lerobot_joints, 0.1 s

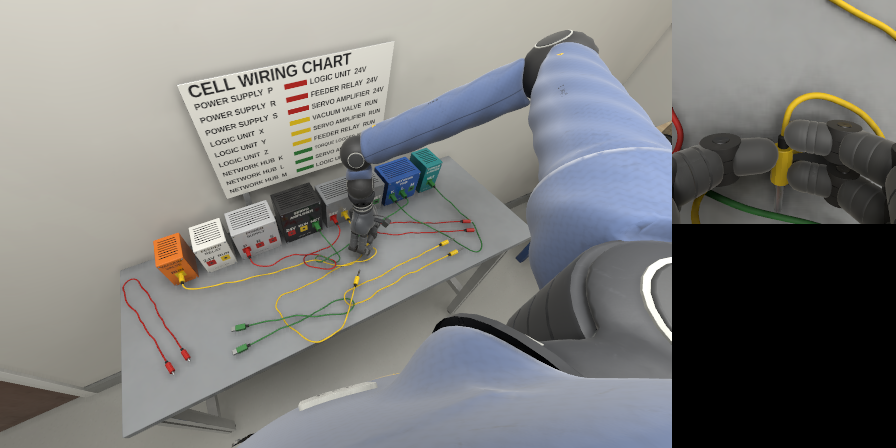R joints 88 51 -122 111 -69 -8 27, 569 -374 16, -16 -9 -98, -52 85 1, 5, tips 0 -16 159, 15 10 160, -15 13 161. Torso joints 841. Base. Head -26 52. Camera 125 -41 830, 56 -27 -79, -44 -90 0
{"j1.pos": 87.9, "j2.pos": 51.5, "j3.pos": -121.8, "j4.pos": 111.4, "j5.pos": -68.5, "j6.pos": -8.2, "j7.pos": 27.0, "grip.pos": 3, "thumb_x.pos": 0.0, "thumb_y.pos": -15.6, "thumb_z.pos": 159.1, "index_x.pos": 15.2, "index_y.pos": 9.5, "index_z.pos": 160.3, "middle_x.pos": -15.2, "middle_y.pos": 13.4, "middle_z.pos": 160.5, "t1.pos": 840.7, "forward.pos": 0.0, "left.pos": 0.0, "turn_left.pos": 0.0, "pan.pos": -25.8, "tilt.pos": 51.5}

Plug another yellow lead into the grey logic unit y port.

{"j1.pos": 87.8, "j2.pos": 51.5, "j3.pos": -121.8, "j4.pos": 111.4, "j5.pos": -68.5, "j6.pos": -8.2, "j7.pos": 27.0, "grip.pos": 0, "thumb_x.pos": 0.0, "thumb_y.pos": -2.5, "thumb_z.pos": 151.0, "index_x.pos": 15.2, "index_y.pos": 0.3, "index_z.pos": 154.6, "middle_x.pos": -15.2, "middle_y.pos": 1.1, "middle_z.pos": 154.4, "t1.pos": 840.7, "forward.pos": 0.0, "left.pos": 0.0, "turn_left.pos": 0.0, "pan.pos": -25.9, "tilt.pos": 51.5}
